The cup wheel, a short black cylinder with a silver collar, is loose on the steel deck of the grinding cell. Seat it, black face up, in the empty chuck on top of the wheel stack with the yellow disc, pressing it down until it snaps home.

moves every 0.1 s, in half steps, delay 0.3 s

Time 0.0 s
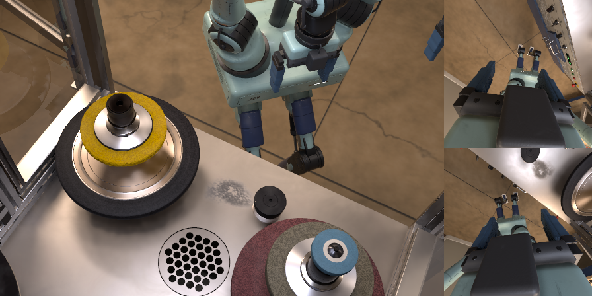C560 R548712413500600500405500468094e511690467 L631712438500600500405500468094e628691502

hold
R499508496496502499500
R498522488489504498500
R494542479479506498500
R492562469471508497500
R491576461465512496500
R490586455458514493500
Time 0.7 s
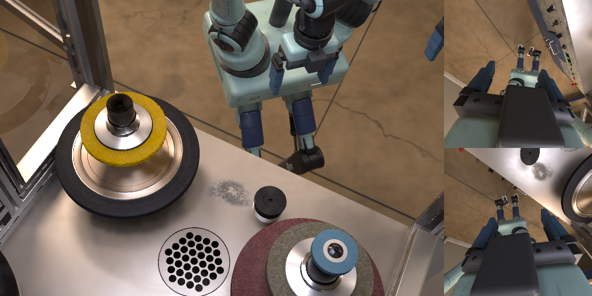C560 R548713412500600498405500469094e509690468 L631712438500600500405500468094e628691502

R488590453456514494500
R487592452454514494500
R487592452454514494500
R487592452452514492500
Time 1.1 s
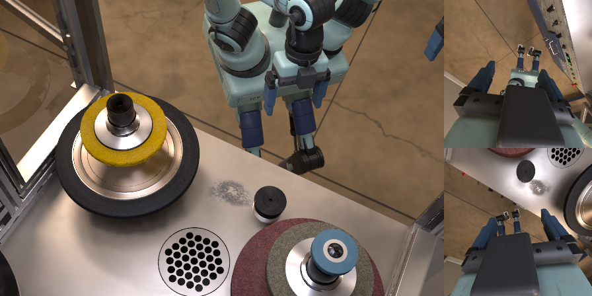C560 R546725406502598480403497476094e500690473 L631712438500600500405500468094e628691502

R488592453452514492500
R488592453452514492500
R488590453454514494500
R488590453454512494500
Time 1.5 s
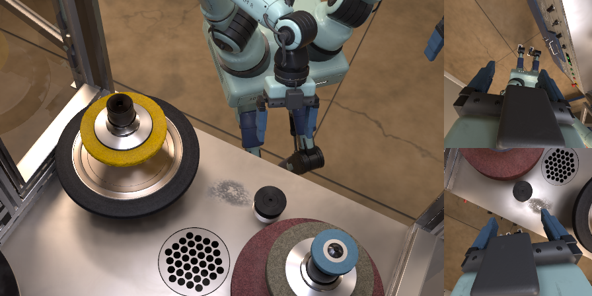C560 R544742397503587452401495486094e491691478 L631712438500600500405500468094e628691502

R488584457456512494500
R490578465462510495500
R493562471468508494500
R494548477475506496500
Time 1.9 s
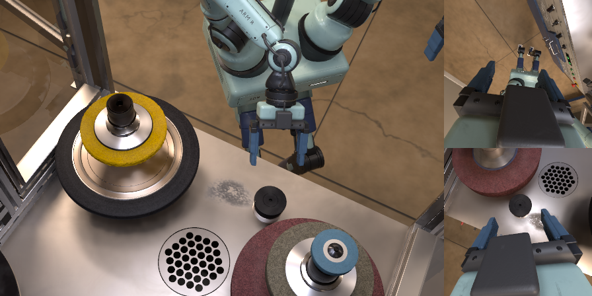C560 R542757389500571430400496496094e490691480 L631712438500600500405500468094e628691502

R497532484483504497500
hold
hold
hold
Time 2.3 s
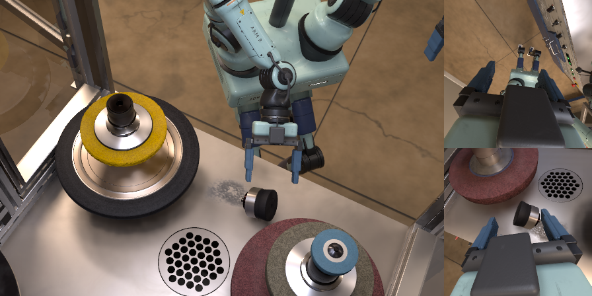C560 R541767384499558419400499501094e496690475 L631712438500600500405500468094e628691502

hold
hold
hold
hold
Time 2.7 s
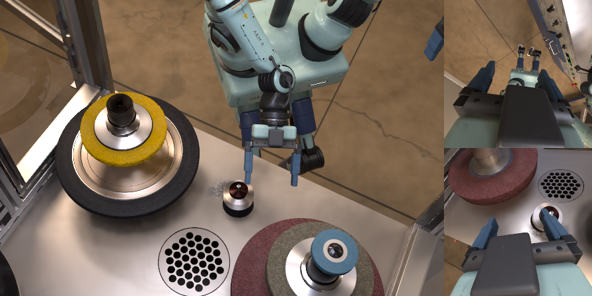C560 R541769384499556417400500501094e498690473 L631712438500600500405500468094e628691502

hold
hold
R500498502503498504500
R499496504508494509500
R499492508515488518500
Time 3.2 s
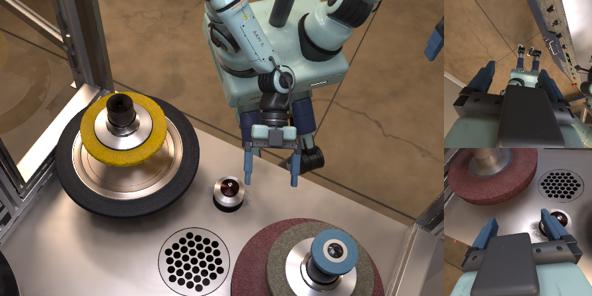C560 R541769383499556417400500501094e498690473 L631712438500600500405500468094e628691502

R500490510520484523500
R502490512525482528500
R500490512528480530500
R500490512530480531500
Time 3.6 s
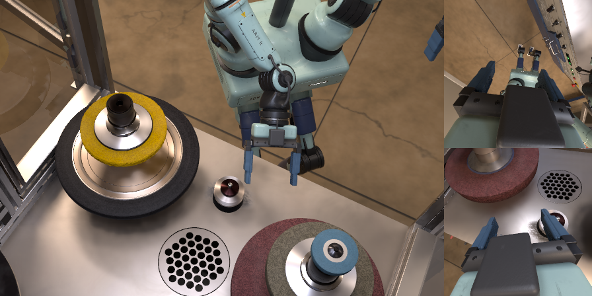C560 R540768384498559419400495499094e497690474 L631712438500600500405500468094e628691502

R500492510530478531500
R500496510530478533500
R497498509530478533500
R496498509530478533500
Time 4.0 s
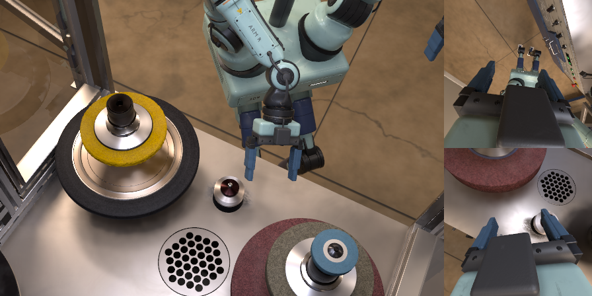C560 R540766386495571430404478484094e496690475 L631712438500600500405500468094e628691502

R495500507530480533500
R497500507530480533500
R497502505530480533500
R494504503530478531500
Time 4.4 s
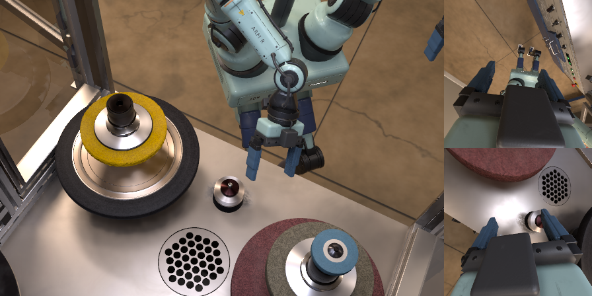C560 R540766387489579440411466470094e499690473 L631712438500600500405500468094e628691502

R494504503530478531500
R492506503530478531500
R492506501530480533500
R492508501528480533500
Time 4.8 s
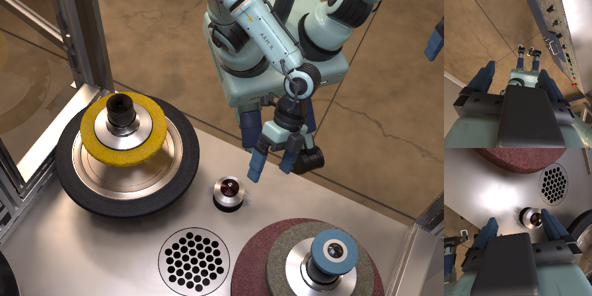C560 R539766388479586454425456451094e504690468 L631712438500600500405500468094e628691502

R492510499528480533500
R492510499528480532500
R490510500530480531500
R490512500530478531500
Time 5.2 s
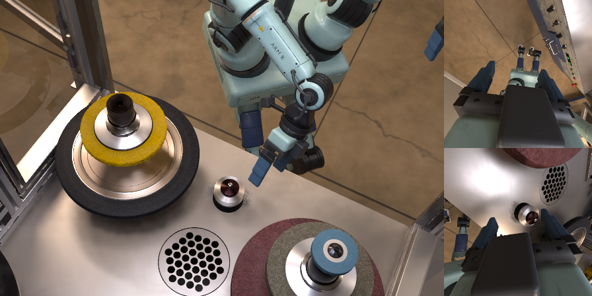C560 R538767389468588464439452437094e510691463 L631712438500600500405500468094e628691502

R489512498530478533500e547516469
R489514498528478533500
R489514498528480533500
R487514498528480532500
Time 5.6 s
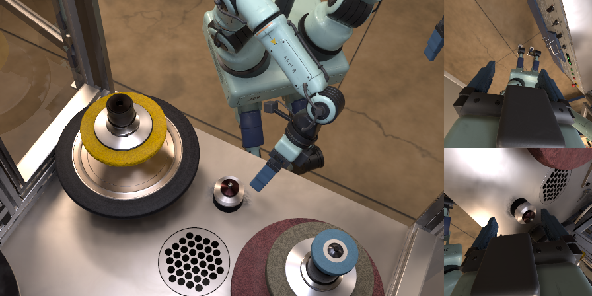C560 R536769389454585475458455421094e516694458 L631712438500600500405500468094e628691502

R485516497530480533500
R485516497530480533500
R485516497530480533500
R485516497528480532500
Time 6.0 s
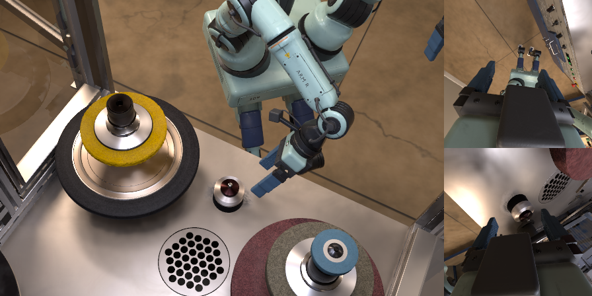C560 R534771388441579482477462410094e524697453 L631712438500600500405500468094e628691502

R485518497528478532500
R483518497528478532500
R483518497528480532500
R485518497528482530500
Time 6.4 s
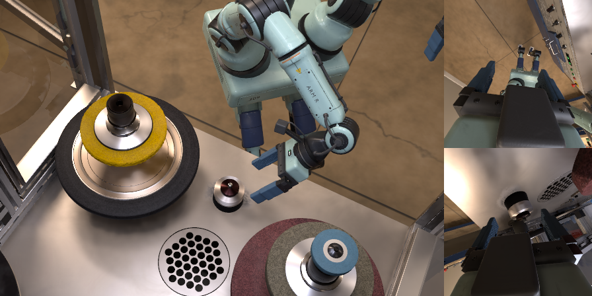C560 R532774387429569487494475403094e530701448 L631712438500600500405500468094e628691502

R487516496523484526500
R489512498518486521500
R492508499513490516500
R494506501
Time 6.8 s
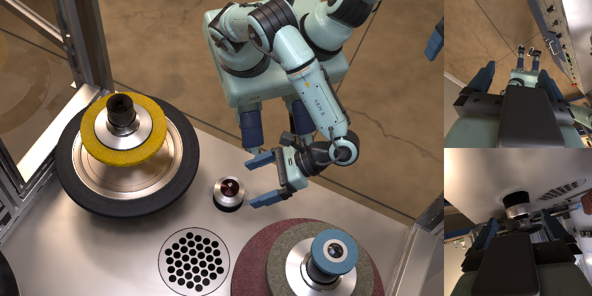C560 R529777387419557488508491401094e536705444 L631712438500600500405500468094e628691502

hold
hold
hold
R487508496502498500500
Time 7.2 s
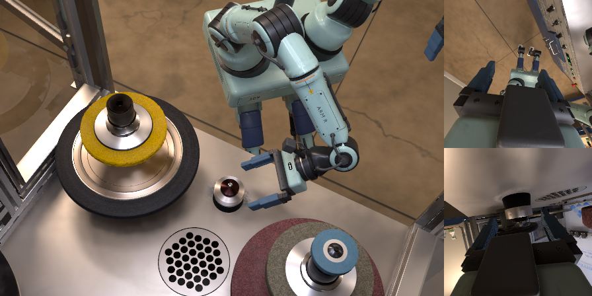C560 R528778387415550488514499401094e538708443 L631712438500600500405500468094e628691502

R471516495
R450528493
R438534493
R438536493
R444532494
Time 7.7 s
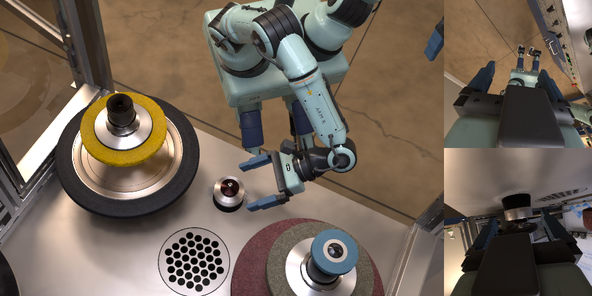C560 R526779386415550487515500401094e538708442 L631712438500600500405500468094e628691502

R456526494
R467520496
R479512498
hold
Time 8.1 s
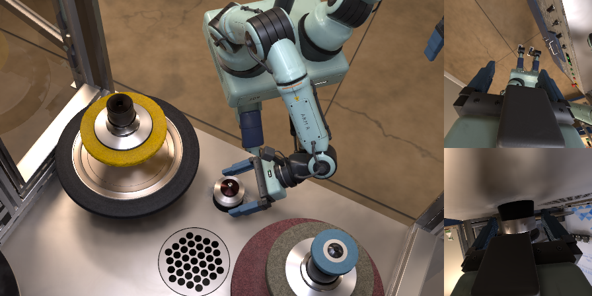C560 R516785385415550487515500401094e534708441 L631712438500600500405500468094e628691502

hold
R500500500500500502460
R500500500500500502460
R500500500500500500460
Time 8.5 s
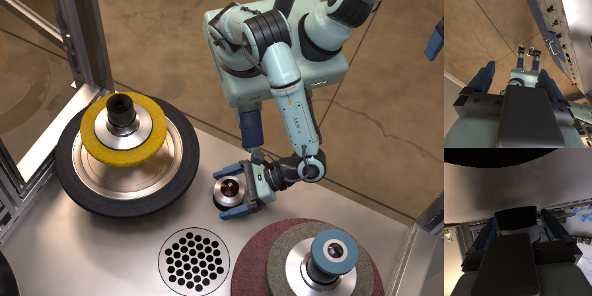C560 R512788384415550487515500401094e533709440 L631712438500600500405500468094e628691502

R500500500500500500490
R500500500500500500490
R500500500500500500490
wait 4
R502494500503498493500
R504488499506494487500
R506478499512490476500
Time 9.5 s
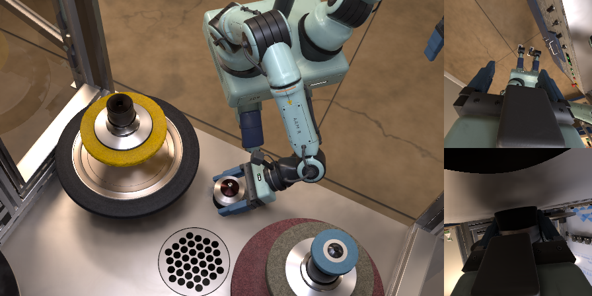C560 R512788384414550487515500401074e533709440 L631712438500600500405500468094e628691502

R508470499516488467500
R512464500518486462500
R512466500519486460500
R514470499521486460500
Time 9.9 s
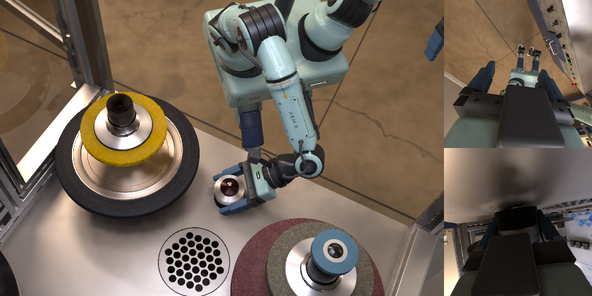C560 R512786384420558487519504402074e530706442 L631712438500600500405500468094e628691502

R512474500521486460500
R514478499521484460500
R514482501519484460500
R516484501519484460500
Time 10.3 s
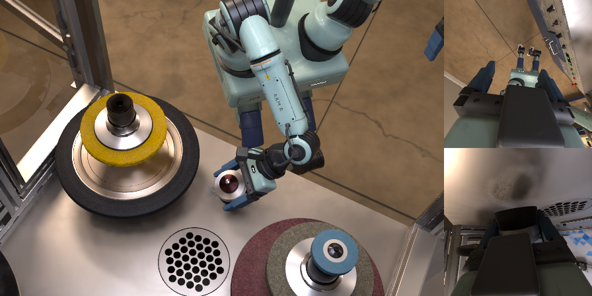C560 R514781384436576489528510405074e521701447 L631712438500600500405500468094e628691502

R516488501521486460500
R516492501521486460500
R516494501521486460500
R516498501519484458500
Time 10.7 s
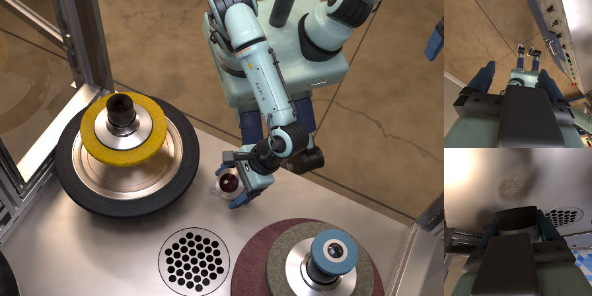C560 R516778384455589495539514409074e514698451 L631712438500600500405500468094e628691502

R516502501519484458500
R516506501521484458500
R517508503521486460500
R517512503521486460500
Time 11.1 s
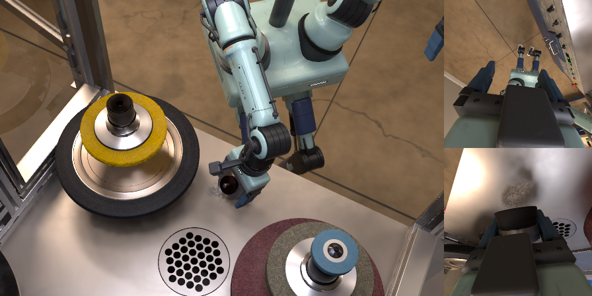C560 R519778385478597504550515415074e510699451 L631712438500600500405500468094e628691502

R517514503519486460500
R515520503519484460500
R513522504519484460500
R513528504521484458500
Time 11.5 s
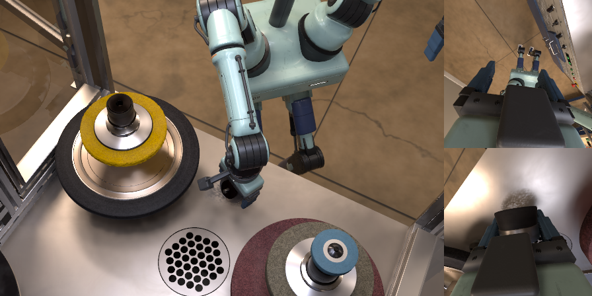C560 R522779385497599514559513420074e508701448 L631712438500600500405500468094e628691502

R513530504521486460500
R511528504518488464500
R509524504515490471500
R505518503510492478500
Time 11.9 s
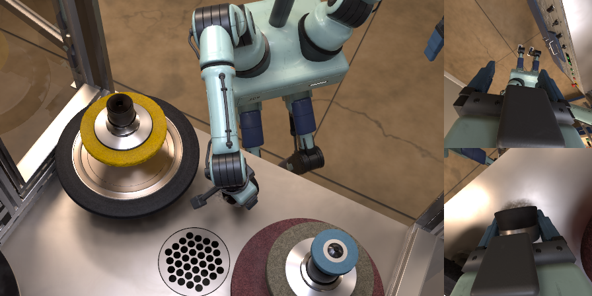C560 R524783386518595526568507427074e506707442 L631712438500600500405500468094e628691502

R503514504507494484520
R502508502504496491500
hold
hold
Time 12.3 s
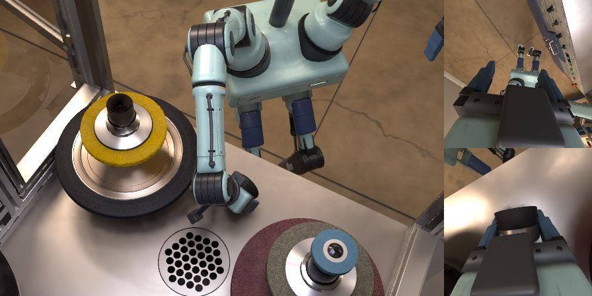C560 R526788386533586538574501433074e504714436 L631712438500600500405500468094e628691502

hold
R498502498493500507500
R497504496486500515500
R495504495476500523500
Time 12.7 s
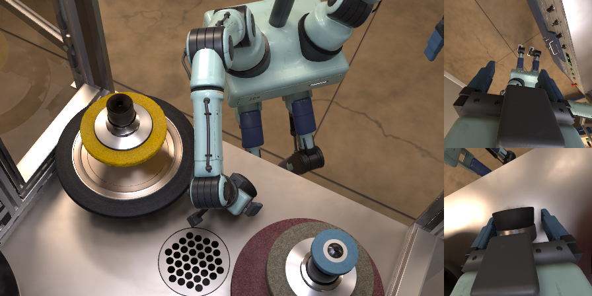C560 R526789387535585539575500434094e503716435 L631712438500600500405500468094e628691502

R495504493470500528500
R495502493465500531500
R493502493465500533500
R493502493463500533500
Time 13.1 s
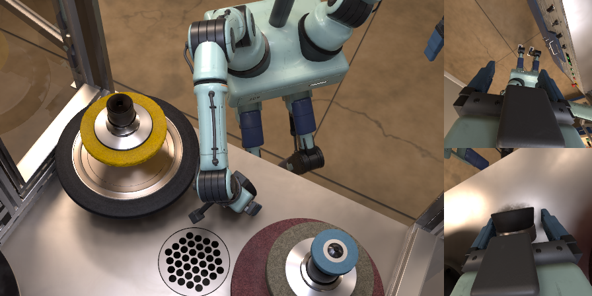C560 R525789386530589534575500434094e504712437 L631712438500600500405500468094e628691502

R492502491463500533500
R492500491463500533500
R492500491465500533500
R495498493468500528500
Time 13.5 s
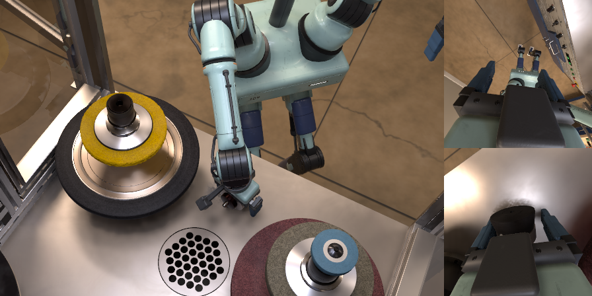C560 R524790385510599512575500434094e505704445 L631712438500600500405500468094e628691502

R497498494474500523500
R497498496482500515500
hold
hold
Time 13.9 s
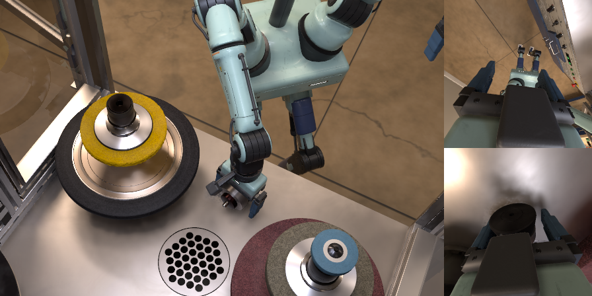C560 R523790383493599492575500434094e507699451 L631712438500600500405500468094e628691502

hold
hold
R500500500500500500460
R500500500500500500460
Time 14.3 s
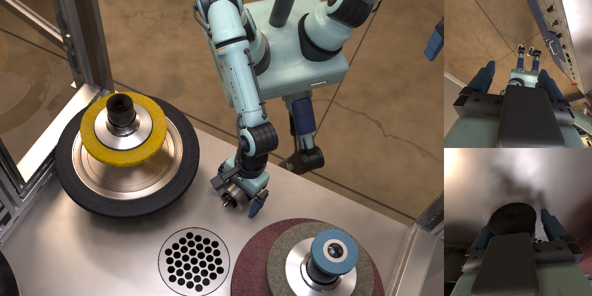C560 R523790383488598487575500434094e507697453 L631712438500600500405500468094e628691502

R500500500500500500460
R500500500500500500490
R500500500500500500490
R500500500500500500490
hold
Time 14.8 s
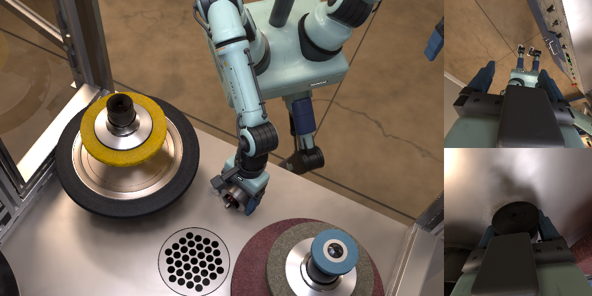C560 R523790383488598487575500434074e507697453 L631712438500600500405500468094e628691502

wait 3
R500480500
R498458500
R496426501497504496500
R495404505494510491500
R493396505489520484500
R491400504484528479500
R491414504481532475500
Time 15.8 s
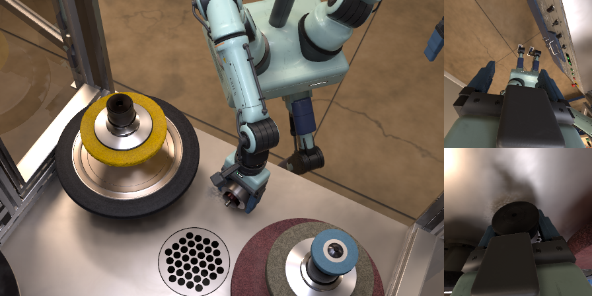C560 R522785383489598486575500433074e506696455 L631712437500600500405500468094e628691502

R491426504481534475500
R491436504481534473500
R488438502481534473500
R486440502481534473500
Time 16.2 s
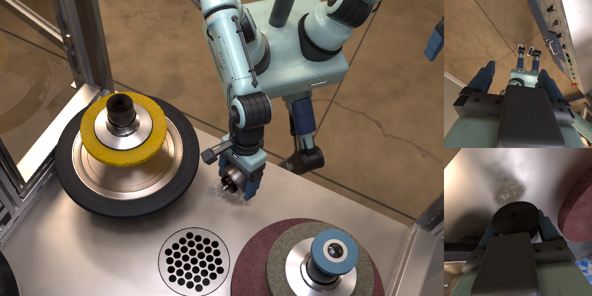C560 R521769384497598480564486424074e501692465 L631712438500600500405500468094e628691502

R487440504481534473500
R485440505481534475500
R485440505479534475500
R483442505479534475500
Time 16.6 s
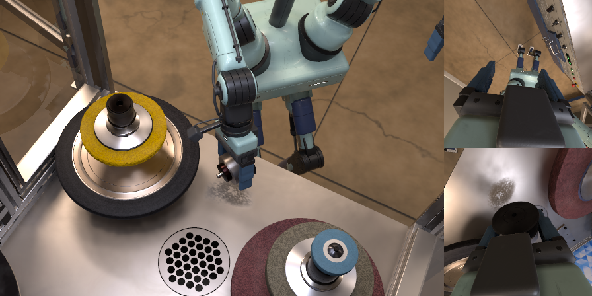C560 R519758384507595469545469416074e497690474 L631712438500600500405500468094e628691502

R481442506479534473500
R479442506481534473500
R477442506481534473500
R477444506481534473500
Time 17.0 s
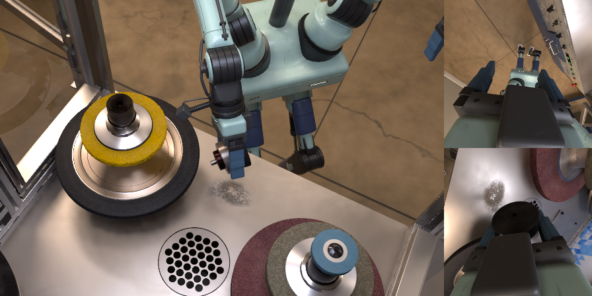C560 R517749385513589457522455414074e494689483 L631712438500600500405500468094e628691502

R477444506479532473500
R475446507479532473500
R473446507481534473500
R473448507481534475500
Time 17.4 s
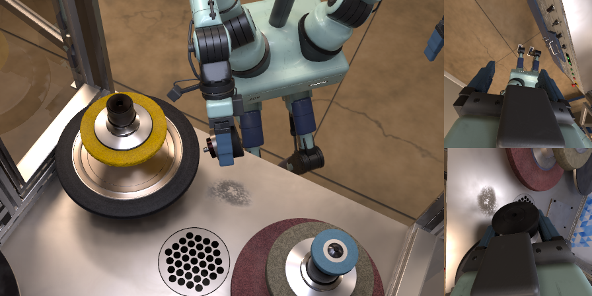C560 R513740386517581444497444417074e491689492 L631712438500600500405500468094e628691502

R471448507481534475500
R471450507481534475500
R469452508479534473500
R469452508479534473500
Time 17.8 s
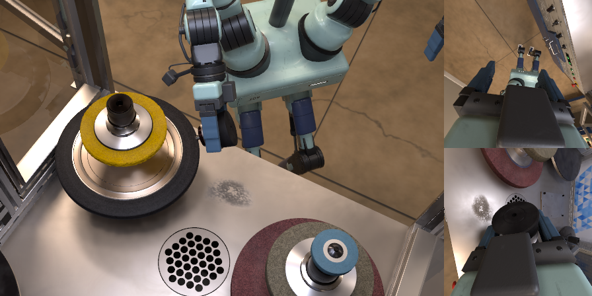C560 R509732386517573434475438426074e491689501 L631712438500600500405500468094e628691502

R467454508479534473500
R465454508481534473500
R465456508481534473500
R465458508481534473500
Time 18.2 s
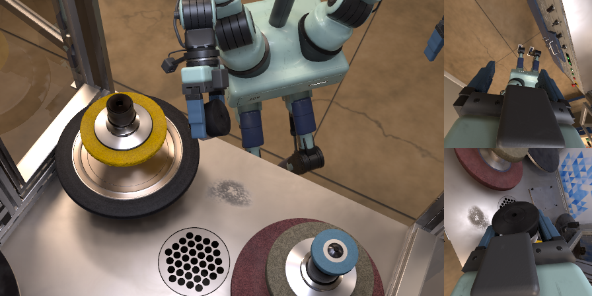C560 R504723387513561422450436442074e492689508 L631712438500600500405500468094e628691502

R463460509479534475500
R463460509479534475500
R463462509479534475500
R461464509481534473500
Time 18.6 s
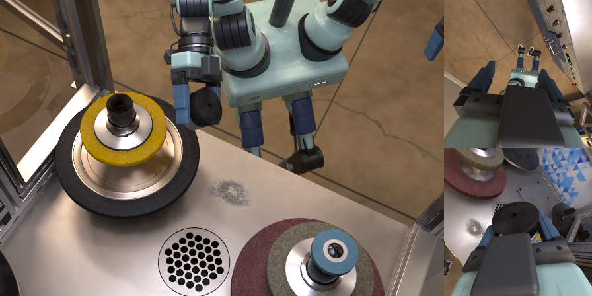C560 R498716389505550414430440461074e497688514 L631712438500600500405500468094e628691502

R461466509481534473500
R461468509481534473500
R461472509479534475500
R461474509479534475500
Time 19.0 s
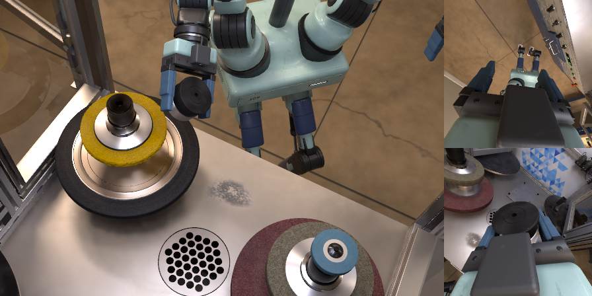C560 R491710390494540409416449483074e504688518 L631712438500600500405500468094e628691502

R459474509479534473500
R459476507481534473500
R459478507481534473500
R459480507479534475500
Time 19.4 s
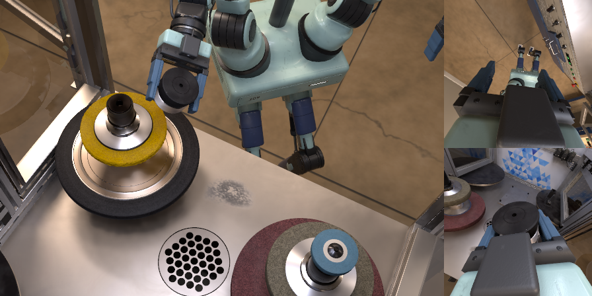C560 R486706391483533407408460502074e513686519 L631712438500600500405500468094e628691502

R459482507479534475500
R455486508479534475500
R450488507481534475500
R446490506484528477500
